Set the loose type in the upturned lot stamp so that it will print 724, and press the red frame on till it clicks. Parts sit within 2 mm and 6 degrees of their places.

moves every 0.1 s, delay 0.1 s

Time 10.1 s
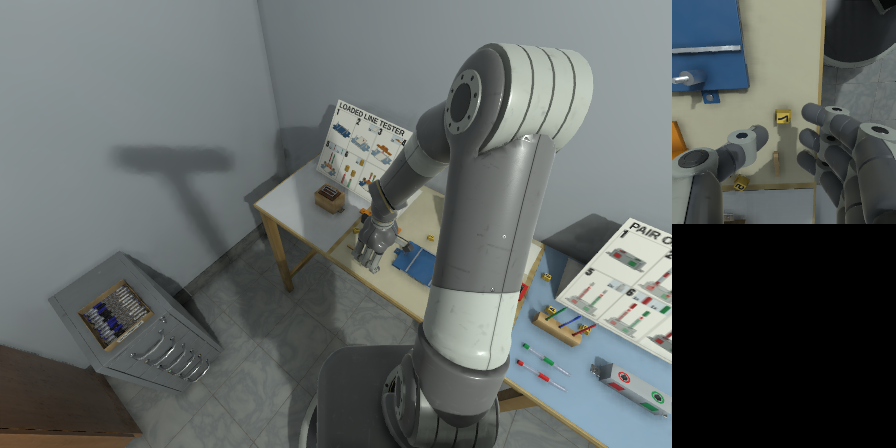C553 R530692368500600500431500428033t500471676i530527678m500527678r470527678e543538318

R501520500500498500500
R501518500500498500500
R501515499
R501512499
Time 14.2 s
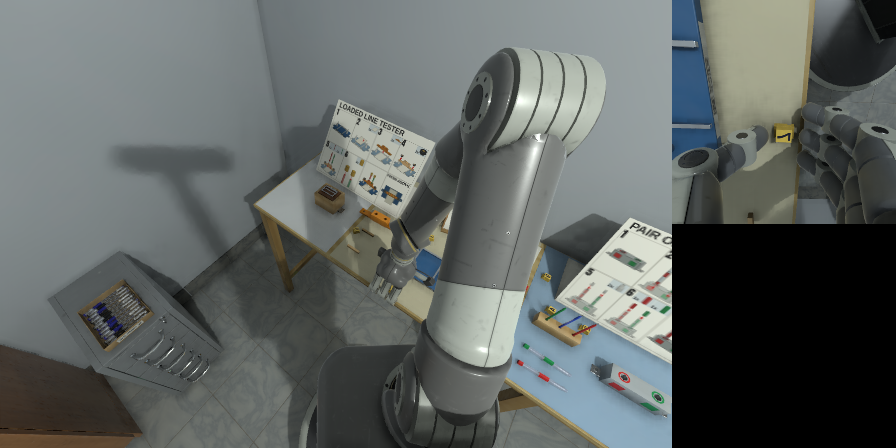C553 R543704347500600500436500423033t500471676i530527678m500527678r470527678e548540320

hold
hold
hold
Rt500505500i500495500m500495500r500495500
hold
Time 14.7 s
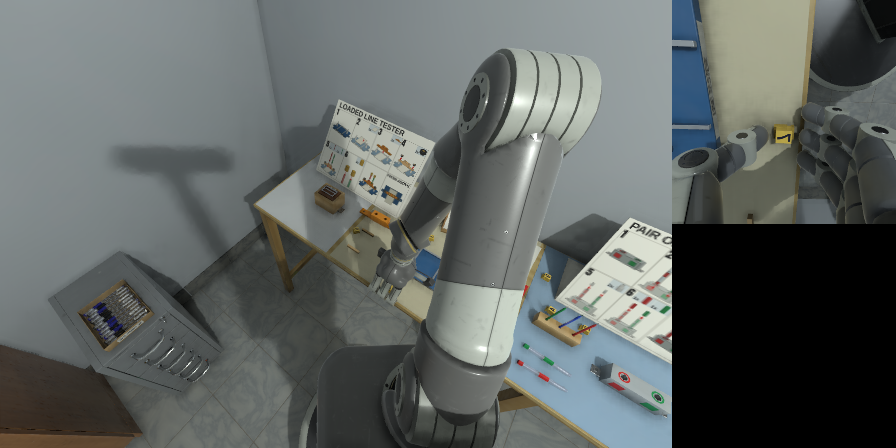C553 R542704347500600500436500423033t500471676i530527678m500527678r470527678e548540320

Rt500505500i500495500m500495500r500495500
Rt500505500i500495500m500495500r500495500
Rt500505500i500495500m500495500r500495500
Rt500501500i500499500m500499500r500499500
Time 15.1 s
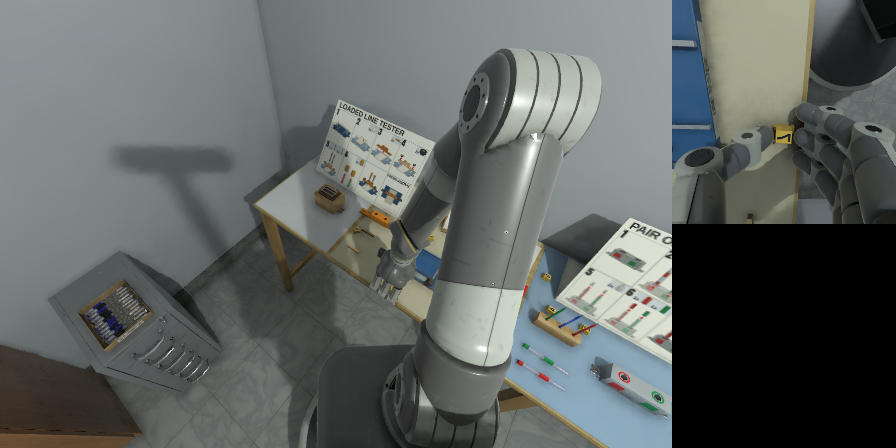C553 R542704347500600500436500423020t500477676i530521678m500521678r470521678e548540320

Rt500504499i500498499m500498499r500498499
Rt500506498i500497499m500497499r500497499
Rt500508498i500496499m500496499r500496499
Rt500506498
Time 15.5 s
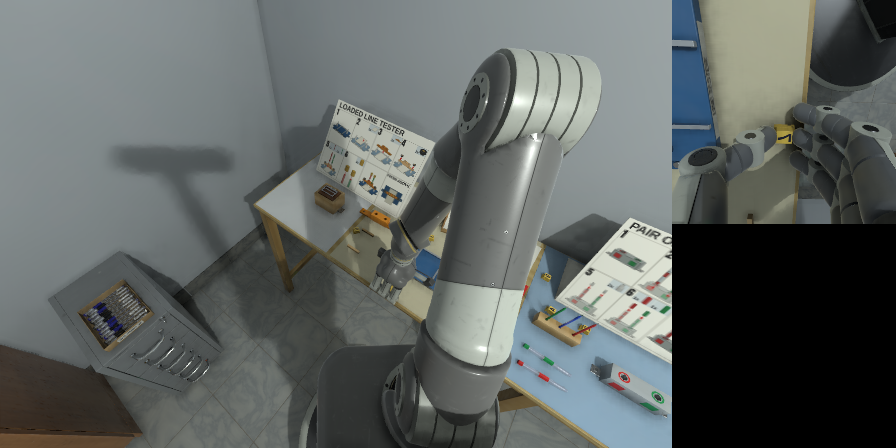C553 R542704347500600500436500423016t500480675i530518677m500519678r470518677e548540320

R500498500m500495499
R500494500i500498500m500493498r500498500
R500489500e498493490
R500485500
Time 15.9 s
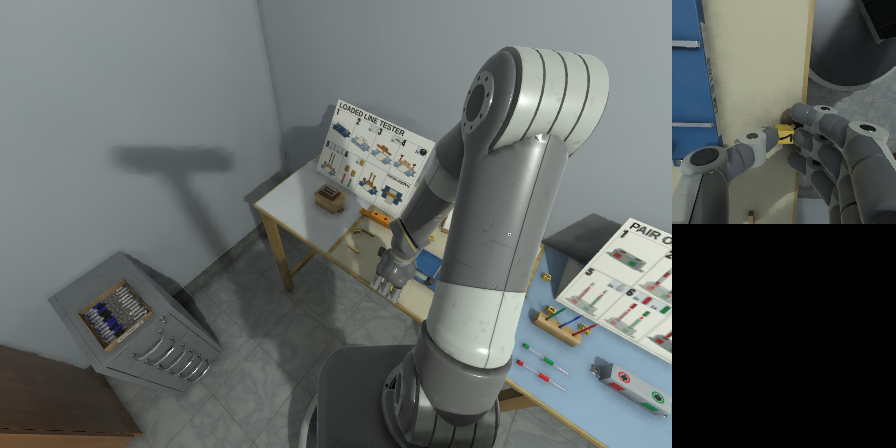C553 R542702347500600500436500423014t500482675i530515677m500519678r470515677e548539319

R500487500t500503499m500494498
Rt500502500i500501500m500495499r500501500
R500499500
Rt500501500m500496499
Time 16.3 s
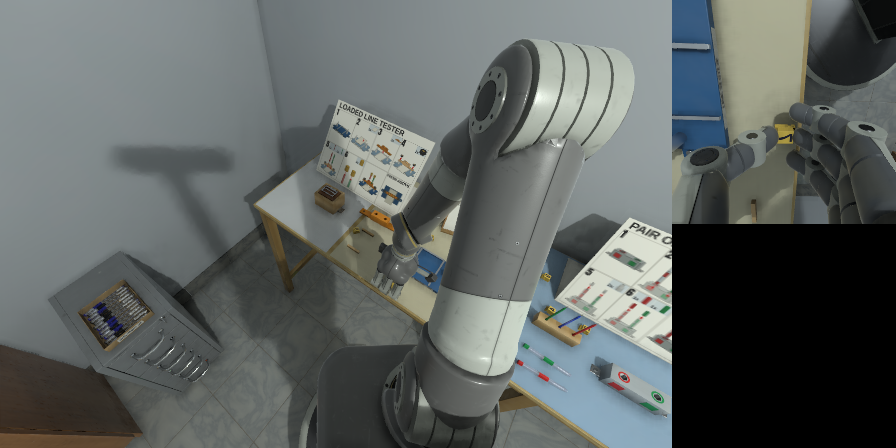C553 R542698348500600500436500423014t500481675i530514677m500519678r470514677e548536314

hold
R500495500t500501500i500501501r500501501
R500485500t500500501m500497499
R499473503500502500500i500501501r500501501
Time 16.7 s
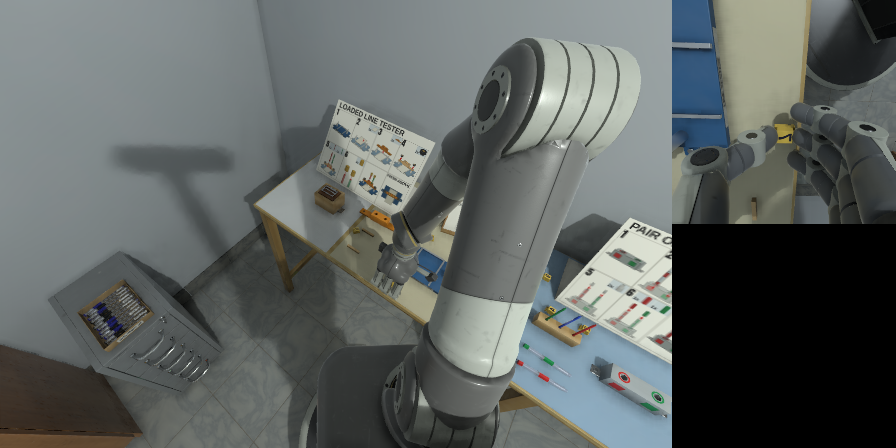C553 R542696347500600500436500423015t500481676i530516678m500519678r470516678e548535313

R496464508500508500500i500501500r500501500
R491465516500516500500t500501499
R487473524500526500500
R485482528499531501500
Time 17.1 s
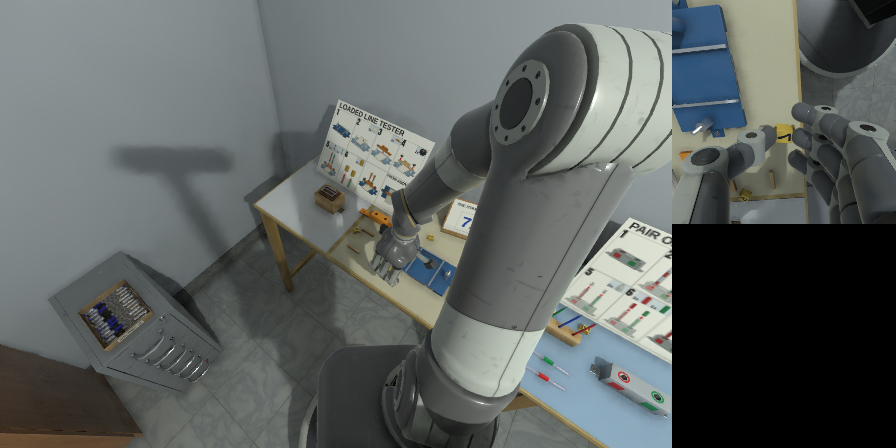C553 R540682353500600501423501436015t500480676i530517678m500519678r470517678e546529301

R485490529499533501500
R486494529500533500500m500498500
R485496529500533500500
R484497528501532500500m500498499
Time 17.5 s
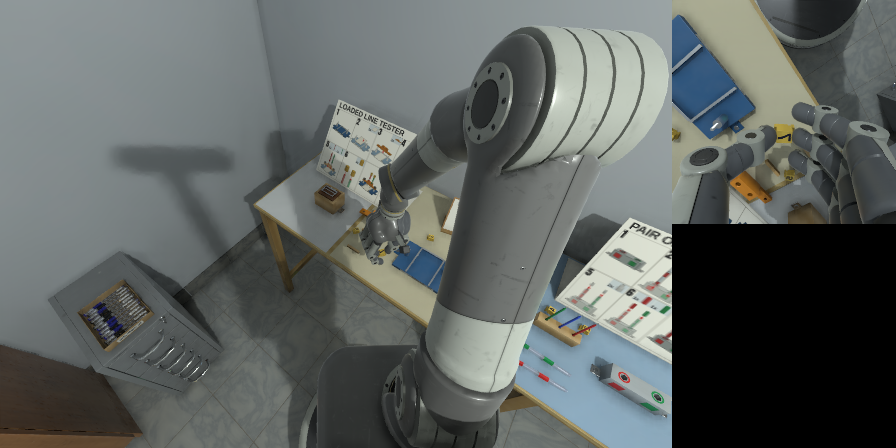C553 R534677364500600500403500475015t500480676i530517678m500519678r470517678e541530304

R485497528501532500500
R485496528500533500500m500498499
R485496529501533500500
R485497529501532500500
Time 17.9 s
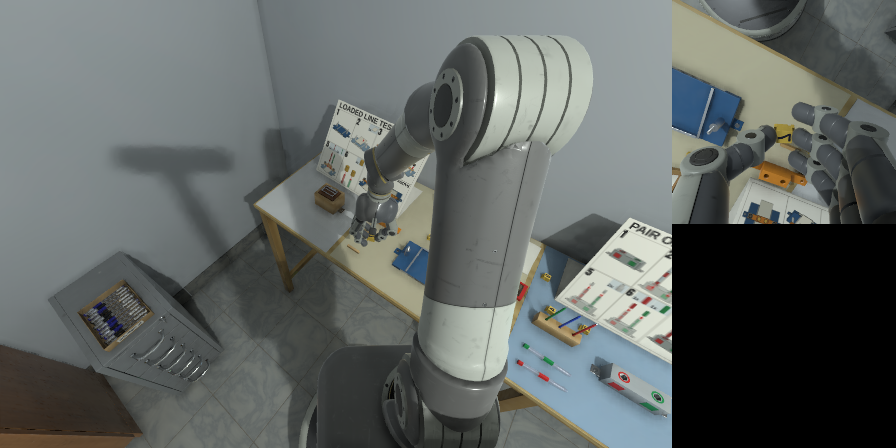C553 R527676377500600500403500526015t500480676i530517678m500519678r470517678e536533311

R485497528501532500500m500497499
R485497528501532500500
R485497528500532500500
R485496528500533500500
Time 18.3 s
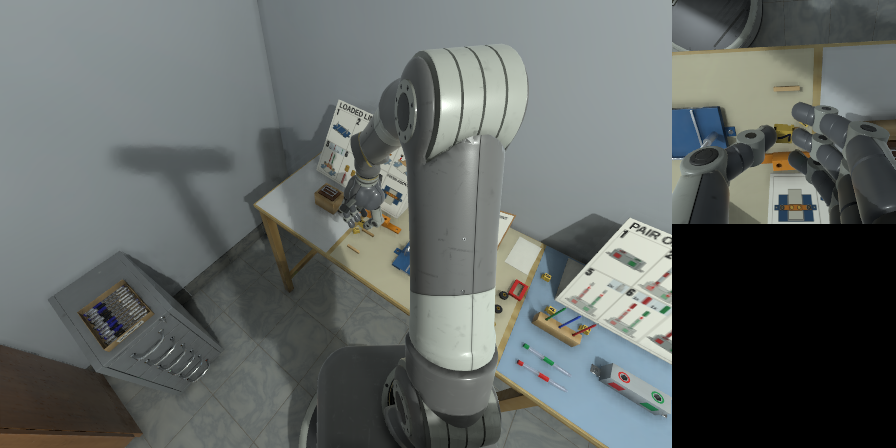C553 R520674389501600501428500570015t500480676i530517678m500518678r470517678e529538317

R485496529501533499500t500502499
R485497529501532499500
R485497528501532500500
R485497528501533500500i500499500r500499500
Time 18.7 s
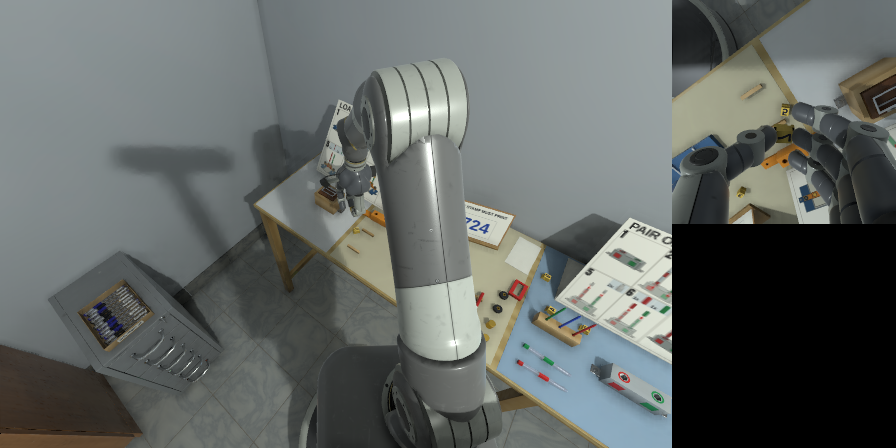C553 R513673404502600500478500597015t500480676i530517678m500518678r470517678e521544324

R485496528500533500500t500503499e478520514
R485497529500532500500
R485497529501532500500
R484497531501531500500t500502500
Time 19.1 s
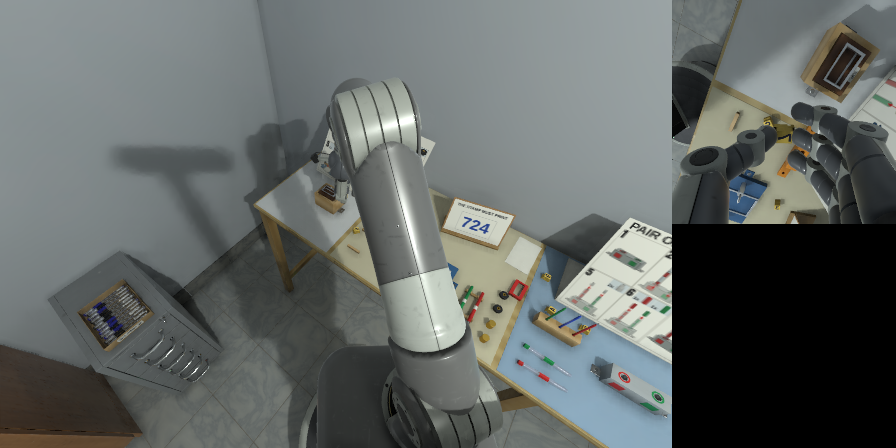C553 R507671415502600499522501597015t500480675i530516678m500518678r470516678e512553330

R482497535500528500500
R481501535500520500500t500501500
R484505531501510500500i500501500r500501500
R490508522501504500500
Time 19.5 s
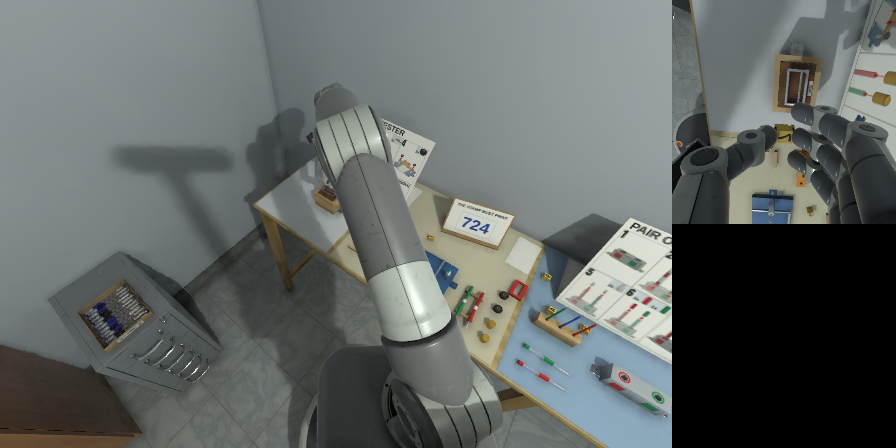C553 R498671431502600498561501579015t500480676i530516678m500518678r470516678e506567339

R495512511t500501500m500498500
R499511504
R500505501
hold
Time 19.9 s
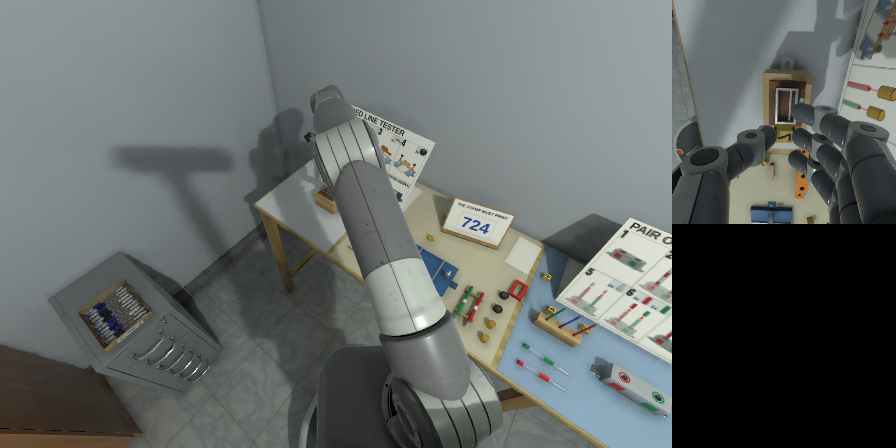C553 R496675436502600498563500578016t500480676i530517678m500519679r470517678e505575344

Rt500501499
hold
R500505501
R501515502
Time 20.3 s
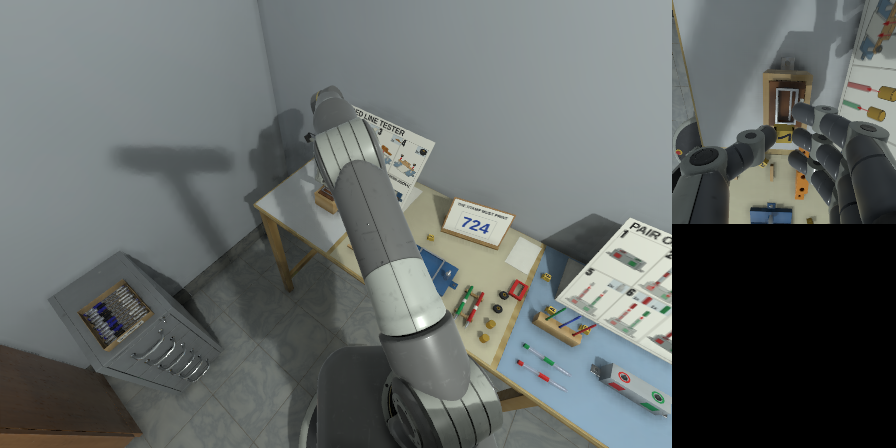C553 R496675436502600498563500578015t500480676i530517678m500519679r470517678e505575344

R501522502
R501520501t500502500m500497499
R500515500
R500510499
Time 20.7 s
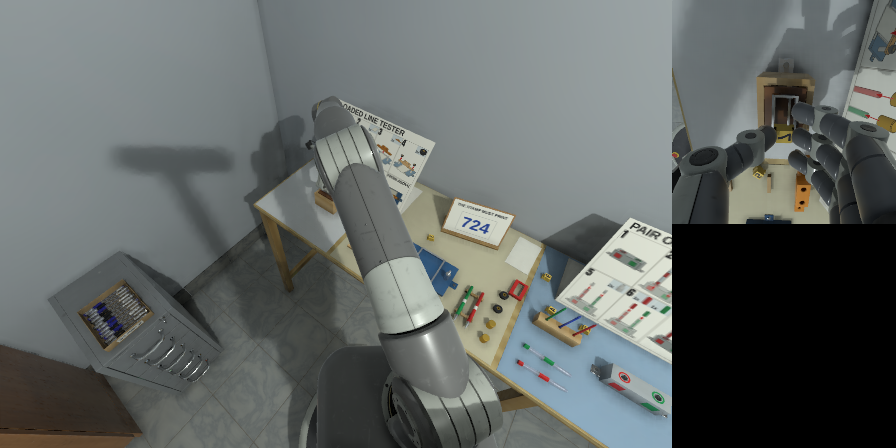C553 R496684437502600498563500578015t500480676i530517678m500518679r470517678e505579346

R501506500
R503503501
Rt500501499m500498499
R501502499
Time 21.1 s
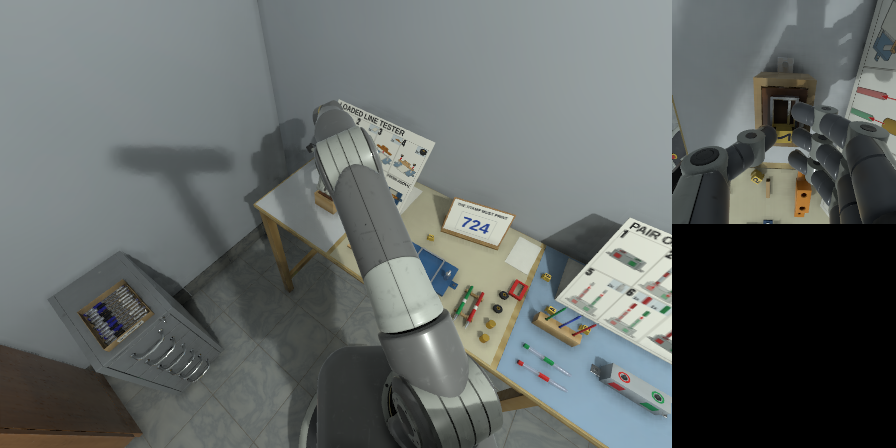C553 R497686437502600498563500578015t500480676i530516678m500518679r470517678e505581347

hold
R501502498
Rt500503499i500499500m500497499r500499500
Rt500504499
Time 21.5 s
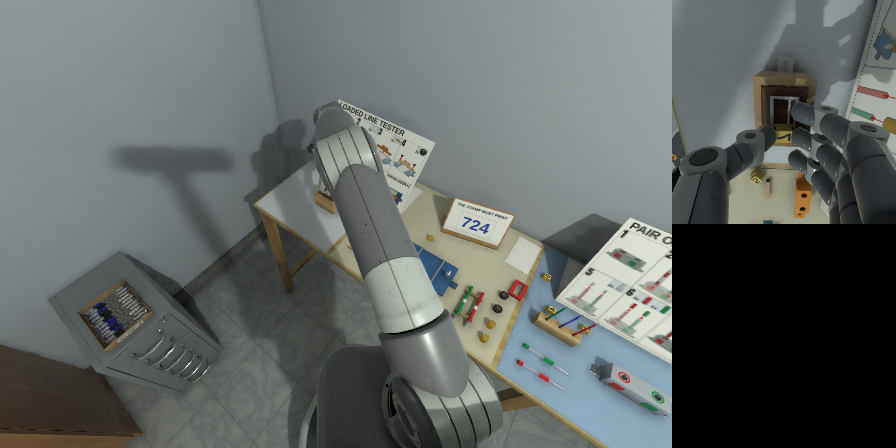C553 R497686437502600499563500578015t500480676i530516677m500518678r470517678e505580347

Rm500496499
hold
Rm500497499
Rt500501500m500498500
Rt500499500i500499500m500500499
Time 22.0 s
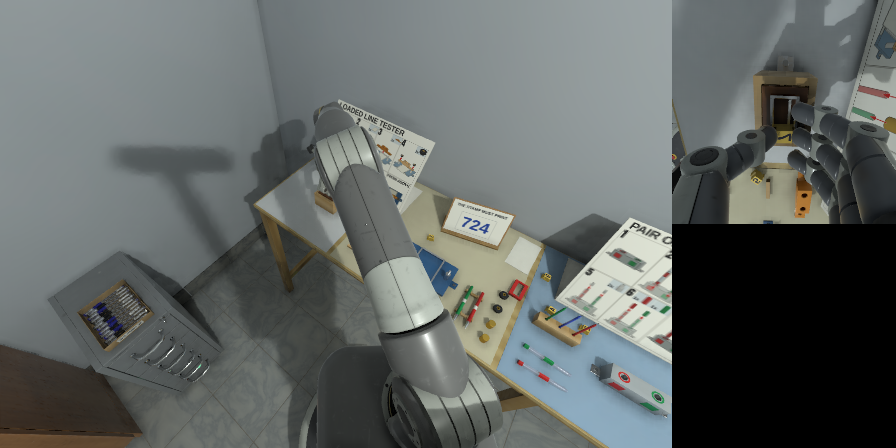C553 R497687436502600499563500578015t500480676i530517678m500518678r470516678e505580346

R500500500t500498500i500502500m500501500r500502500
Rt500497500i500503500m500503500r500503500
Rt500496500i500505500m500504500r500505500
Rt500493500i500509500m500508500r500509500
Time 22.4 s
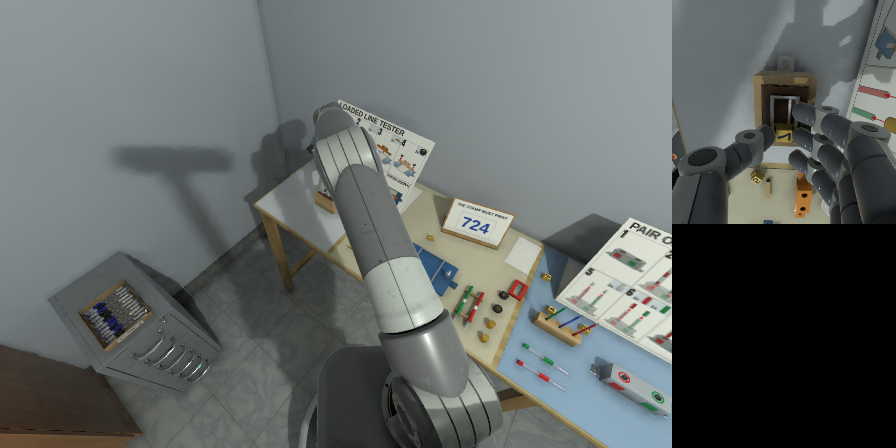C553 R497687436502600498563500578019t500478676i530518677m500520678r470518678e505580346

Rm500506500r500508500
Rt500495500
Ri500502501
R500494500
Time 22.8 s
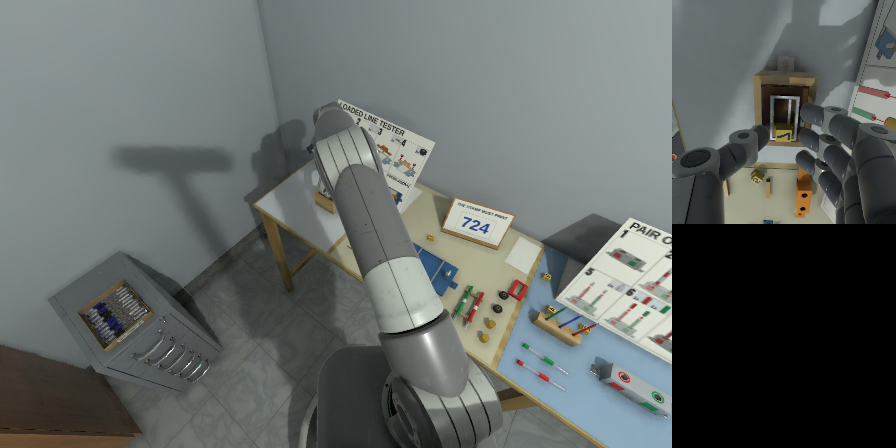C553 R497687436502600498563500578032t500472676i530526677m500527678r470526678e505580347

R500487500
R504481497
R510479493
R523481485
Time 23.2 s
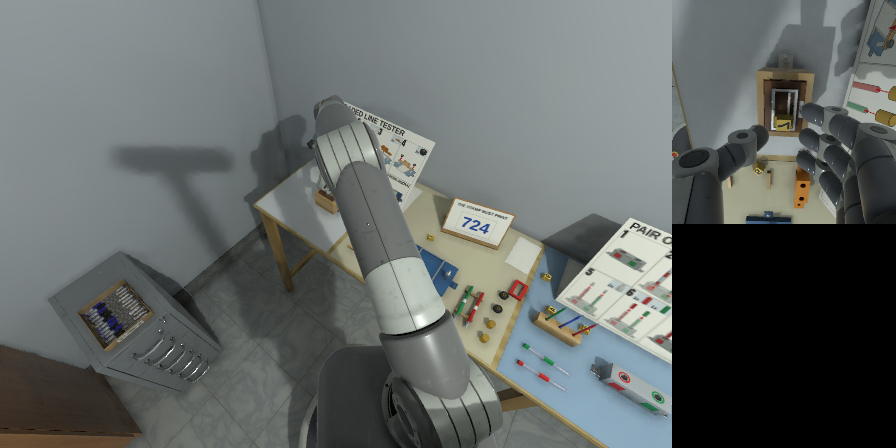C553 R498682436502600498562500578033t500471676i530527678m500527678r470526678e506577345

R537485477
R546490472
R550493469
R550494468
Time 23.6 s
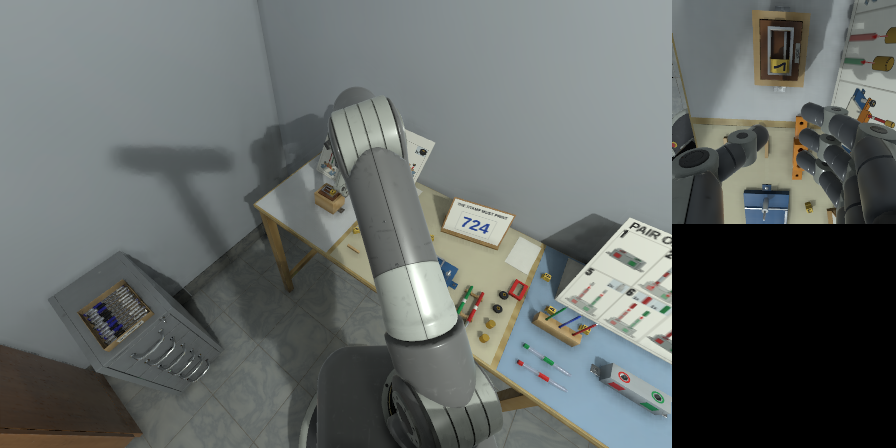C553 R512675427502600499563500578033t500471676i530527678m500527679r470526678e511563339

R551494468500500500500
R551494468
R551495468
R551495468499500500500
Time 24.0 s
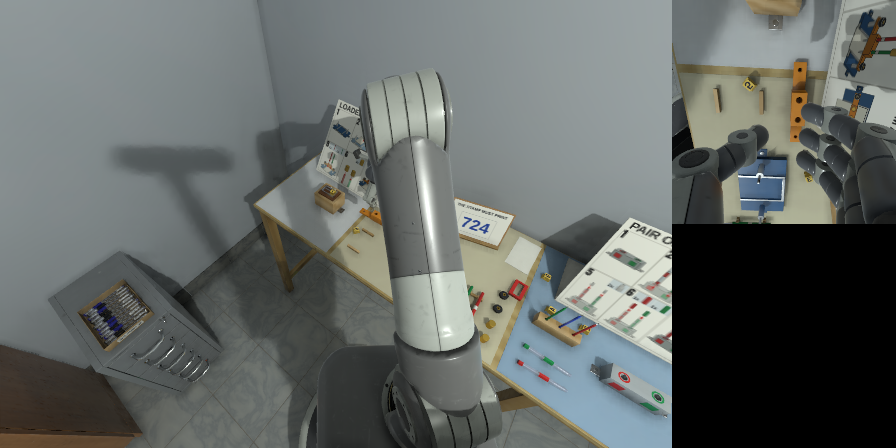C553 R538672411501600500562499578033t500471676i530527678m500527679r470526678e521550331

R551494467
R551494468
R551495468
R551495468
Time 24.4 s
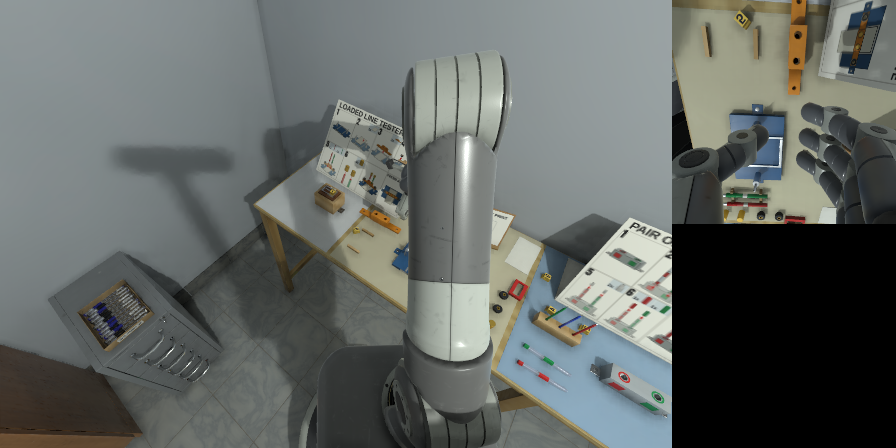C553 R561670396501600500562500578033t500471676i530527678m500527679r470527678e531542323

R551494468
R551494468500500500500
R551495468
R551495468
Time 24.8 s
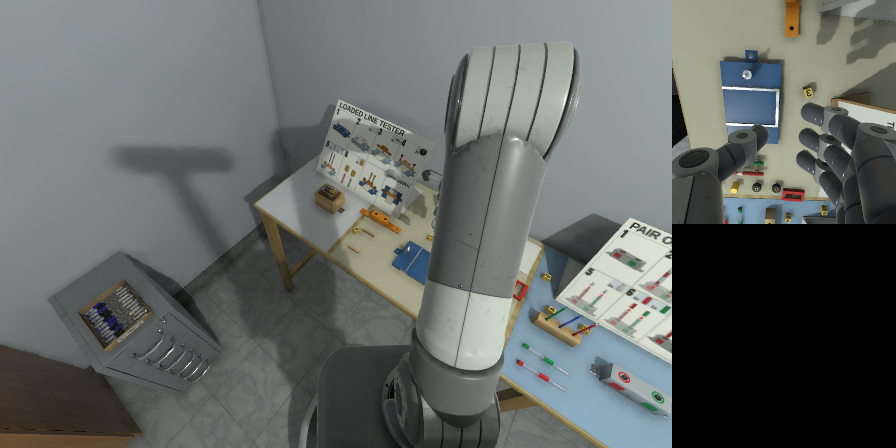C553 R584668382501600500562500578033t500471676i530527678m500527679r470526678e541537317

R550495468
R550494468e517498493
R551494468
R551495468
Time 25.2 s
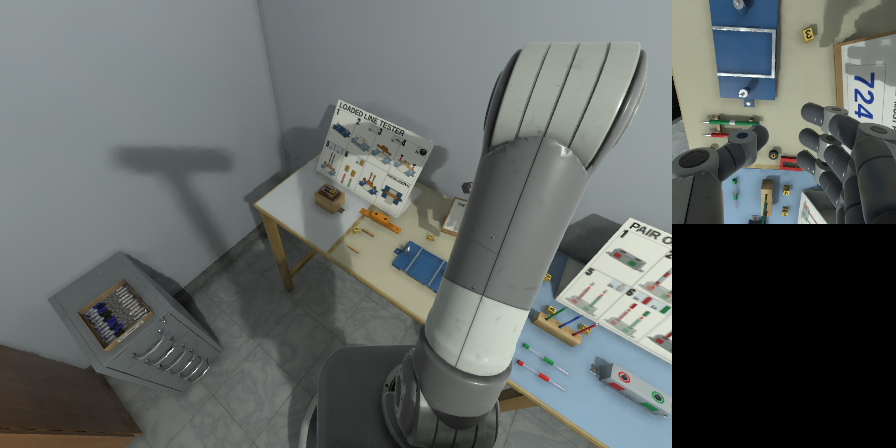C553 R606665367500600500562500578033t500471676i530527678m500527679r470526678e550535312

R551495468500500500500
R551495468
R550495468
R551495468
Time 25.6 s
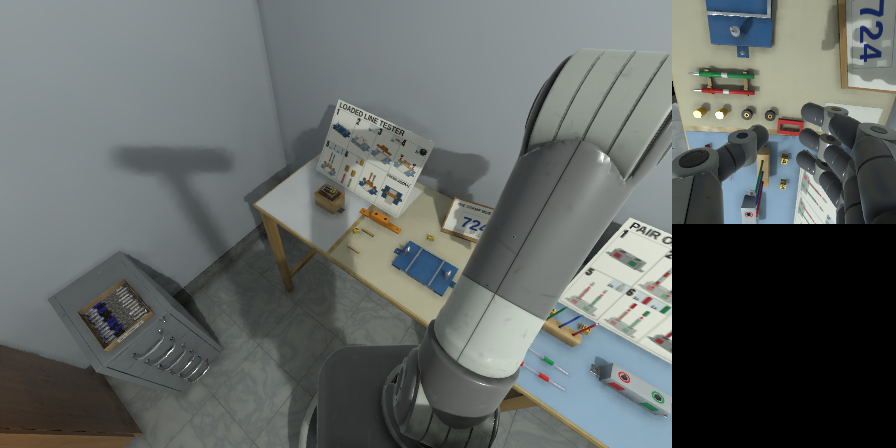C553 R626663355500600500562500578033t500471676i530527678m500527679r470526678e560536310

R551495468
R548496470500500500500
R543497472
R536500476
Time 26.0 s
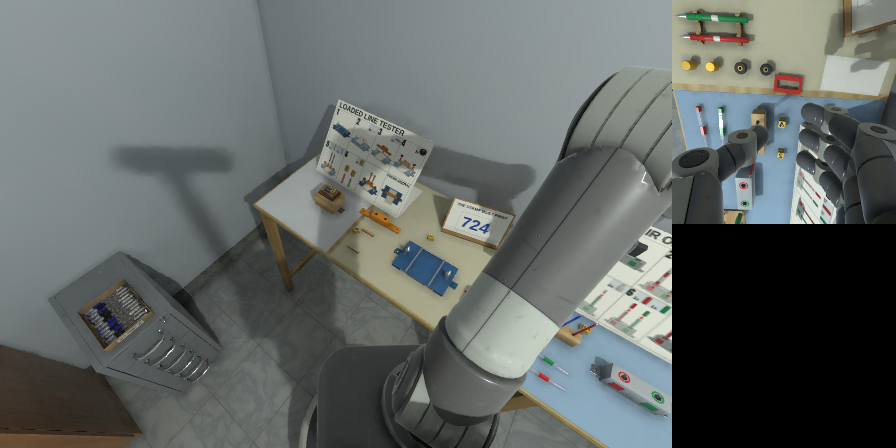C553 R651661339499600500562500578033t500471676i530527678m500527679r470527678e572539308

R530504481
R520510488
R510513495
R503510498
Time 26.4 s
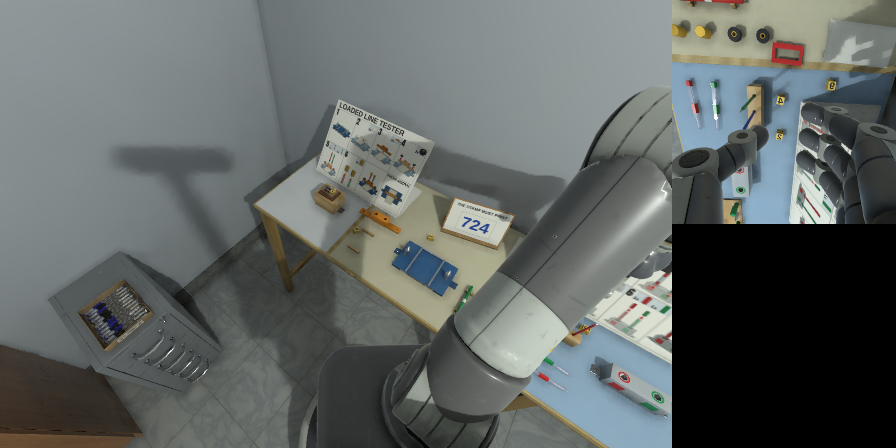C553 R662664332499600500562501578033t500471676i530527678m500527679r470527678e581543308

hold
hold
hold
R503493497
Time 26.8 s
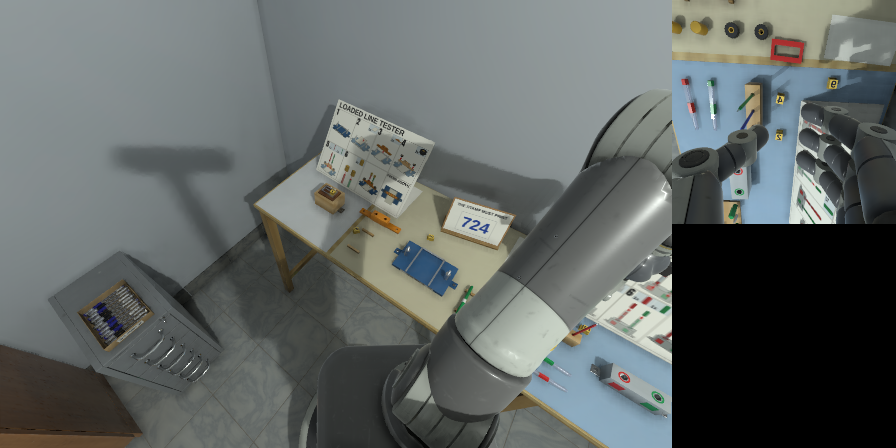C553 R663666331500600500562500578033t500471676i530527678m500527679r470527678e582544308

R508489492
R518497484500497500500
R525509478500491500500
R522514480500481500500
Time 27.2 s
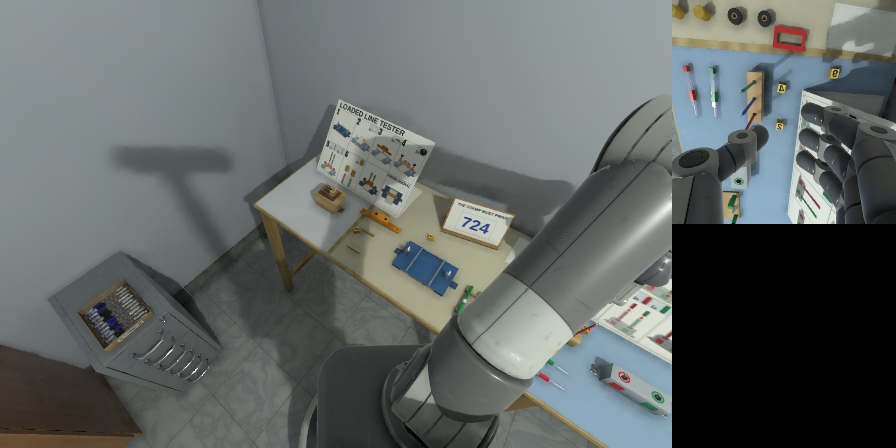C553 R669664326500600500559500581033t500471676i530527678m500527679r470527678e585544306

R516512486500472500500
R511511489500468500500
R510512490501467500500
R509514491501467500500
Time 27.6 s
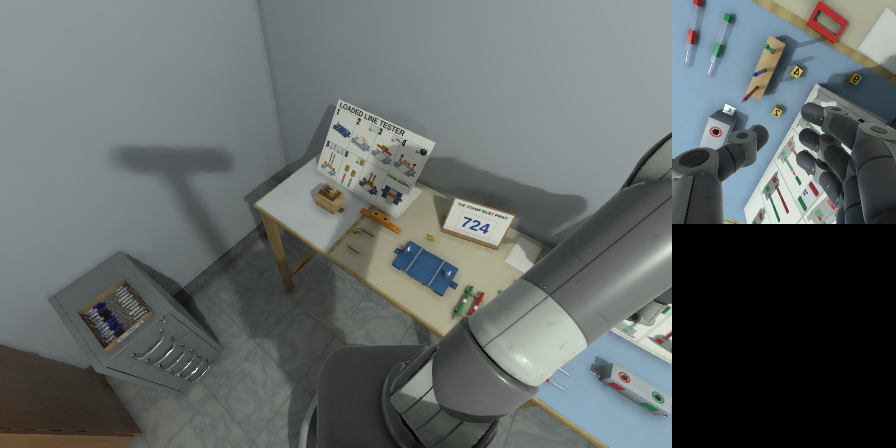C553 R675670320500600500520500598033t500471676i530527678m500527679r470527678e593548302

R508515493500467499500
R507517495500467499500
R506517495500467500500
R504518495500467500500
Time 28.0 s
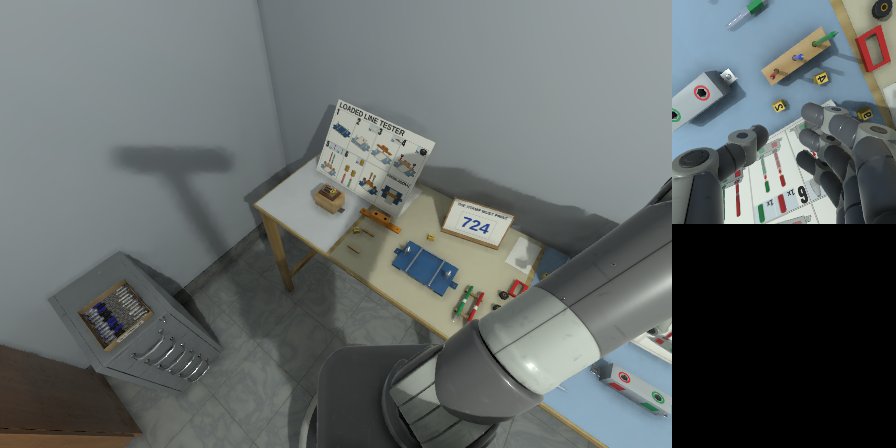C553 R679677317500600500468500595033t500471676i530527678m500527679r470527678e600551297

R503519497501469500500e511508494
R501523498500476500500e511510498
R501527500500484499500
R500523499500492499500
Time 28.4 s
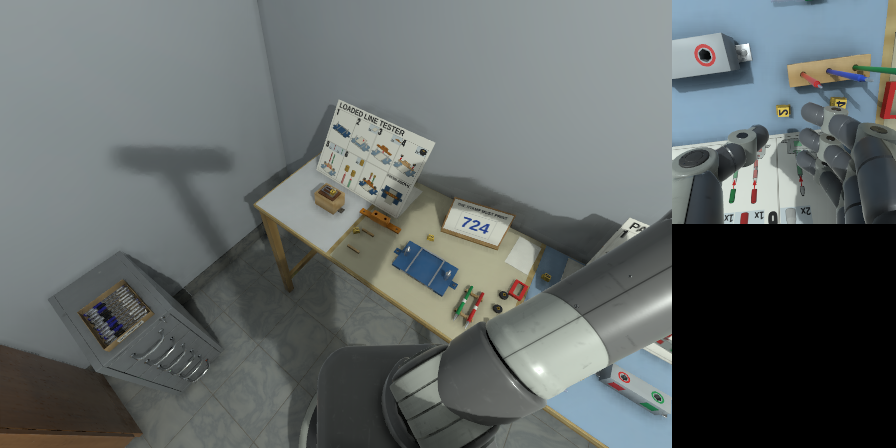C553 R680687316500600500432500574033t500471676i530527678m500527679r470527678e605556294

R499517499
R499509500
hold
hold
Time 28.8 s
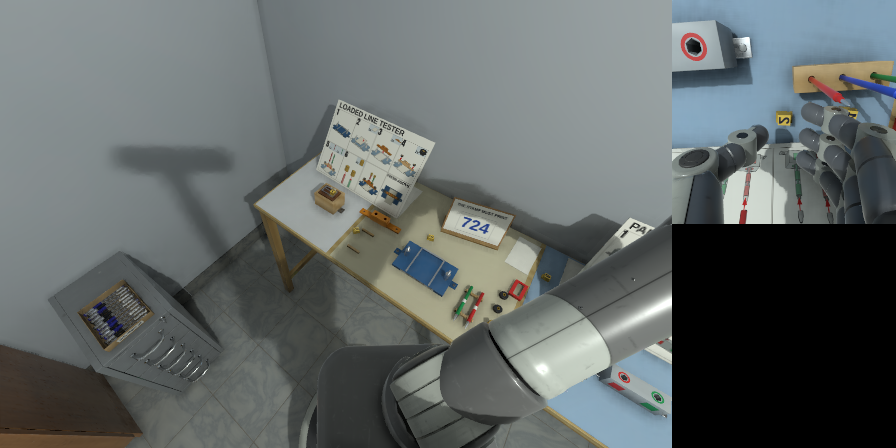C553 R680693315500600499429500570033t500471676i530527678m500527679r470527678e609559294

R500499500
hold
hold
R499508500500503500500
R499516500500506500500
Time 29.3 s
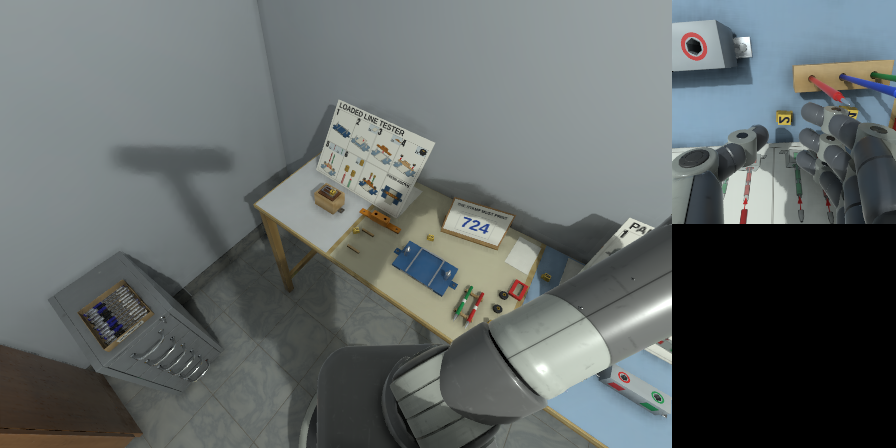C553 R680693315500600500429500571033t500471676i530527678m500527679r470527678e608559294

R499519500500506500500
R500517499500504500500
R500513499
R500511500
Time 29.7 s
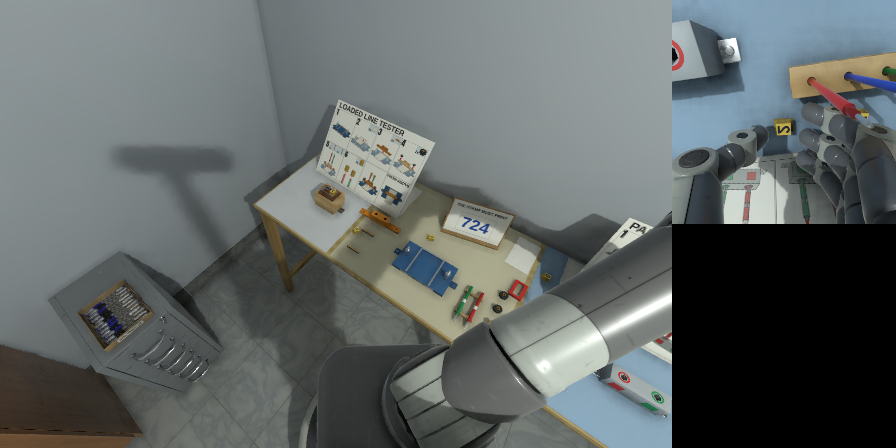C553 R680701315500600499435500576033t500471676i530527678m500527679r470527678e611563296

R500507501
R499504500
hold
hold
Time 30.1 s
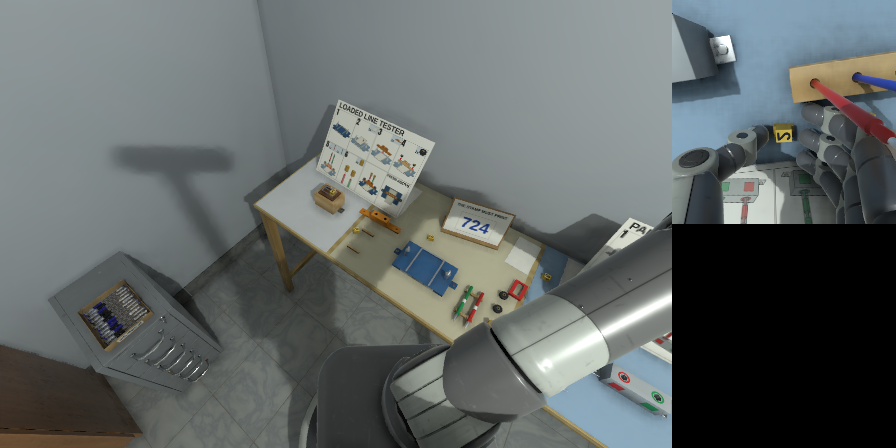C553 R680704315500600500435500576033t500471676i530527678m500527679r470527678e612565296

hold
Rt500505500i500494500m500494500r500496500
hold
Rt500505500i500494499m500494499r500496500
Rt500505500i500495499m500494499r500496500
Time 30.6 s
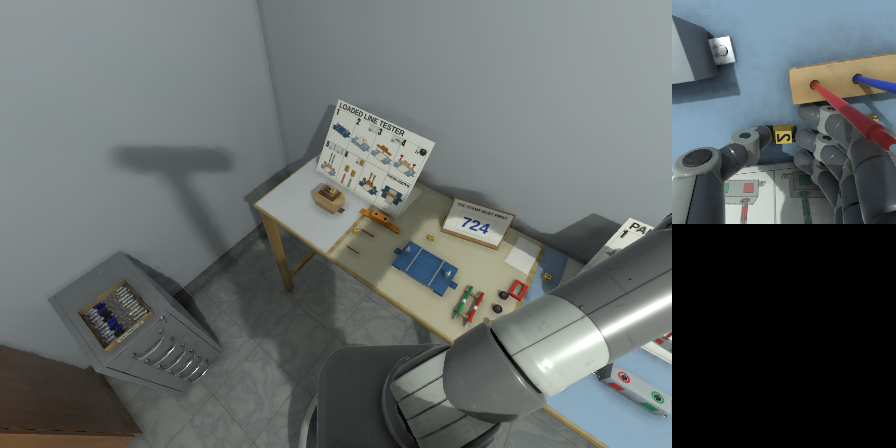C553 R680704315500600500435500576026t500474676i530523678m500523679r470524678e612565296

Rt500505500i500496500m500496500r500496500
Ri500498500r500496500
Rt500503499m500499500r500499500
Rt500505498i500498499m500497499r500499499
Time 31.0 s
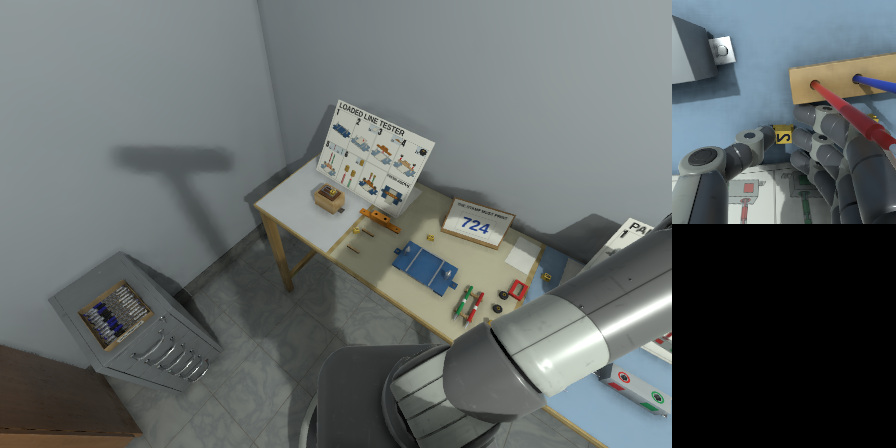C553 R680704315500600500435500576017t500479676i530518678m500519678r470519678e612565296

Rt500507497i500497499m500496498r500498499
Rt500506498
R500498500i500498499m500494498
R500494500r500498500
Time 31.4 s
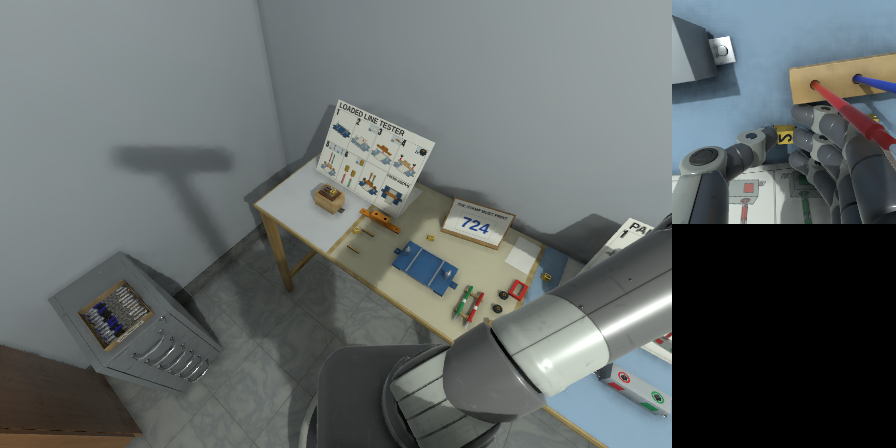C553 R680704315500600500435500576015t500481675i530516677m500519678r470518677e612565296

R500489500i500499500
R500485500
R500487500i500499500m500493498
R500494500
